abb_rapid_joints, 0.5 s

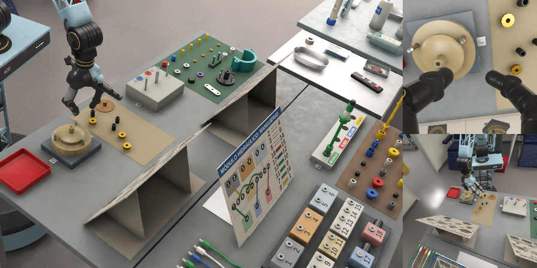R joints -6 13 -22 127 7 40 -84, 526 -117 168, 1 -1 -100, 45 89 0, 42, tips 0 -34 176, 30 121 160, 0 31 178, -30 123 158. Torso joints 499. Base. Camera 1143 -1217 1239, -13 73 -67, 93 33 18
MoveAbsJ [-5.8,12.8,-21.8,127.5,7.0,40.3,-83.8], vmax, fine, tool0;
g_MoveTo 41.9;
Set_thumb [0.0,-34.0,175.9];
Set_index [30.3,121.3,159.8];
Set_middle [0.0,31.2,178.0];
Set_ring [-30.3,123.3,158.3];
Set_torso [499.2];
Set_base [0.0,0.0,0.0];

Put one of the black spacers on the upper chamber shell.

MoveAbsJ [-21.8,18.9,-23.5,123.8,12.2,39.3,-45.2], vmax, fine, tool0;
g_MoveTo 42.3;
Set_thumb [0.0,-33.9,176.1];
Set_index [30.3,124.0,157.4];
Set_middle [0.0,31.0,177.3];
Set_ring [-30.3,124.3,157.6];
